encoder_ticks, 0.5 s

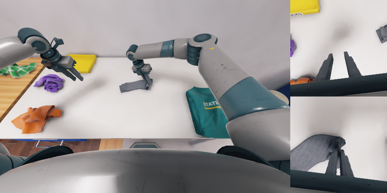R joints 86 3 -107 74 88 -94 98, 618 -25 853, -7 -36 -93, -44 -83 35, 8. L joints 83 71 -82 116 82 -86 44, 550 428 972, 17 0 -99, 0 -100 -1, 36. Torso joints 717. Base. Head 0 57. Camera 126 3 1428, 54 0 -84, 0 -100 0
3032,2078,832,2888,3051,981,3168,8,2997,2860,1113,3363,2977,1075,2547,36,717,0,0,2048,2048,2700

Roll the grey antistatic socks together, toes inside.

2974,1883,763,2538,3059,841,2997,6,2997,2860,1113,3363,2977,1075,2547,36,717,0,0,2048,2048,2699
